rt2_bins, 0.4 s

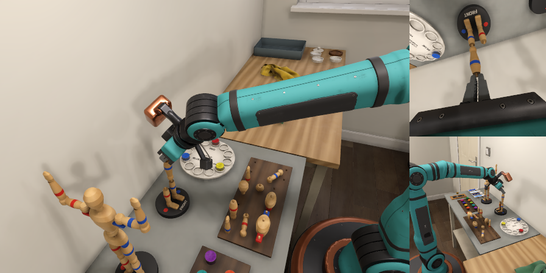R 693 185 201, 63 0 -77, 1 100 0, 5. Camera 324 562 679, 41 -66 -63, -88 -48 -7

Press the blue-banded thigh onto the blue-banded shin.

0 129 128 122 128 128 128 255
